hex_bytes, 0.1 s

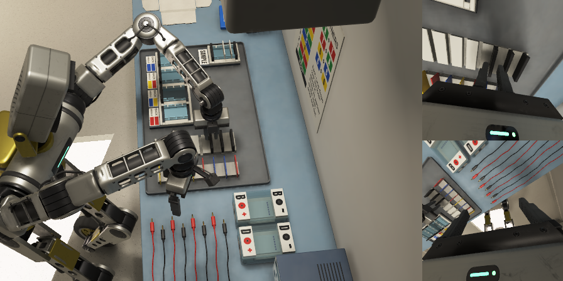R -69 1227 674, 0 100 0, -28 0 -96, 110. L 1 1494 1034, 0 100 0, 99 0 11, 20. Base. Camera 1559, 0 83 56, 100 0 0

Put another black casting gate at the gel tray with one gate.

8008008008008008000007FD804859800800800D16800800800
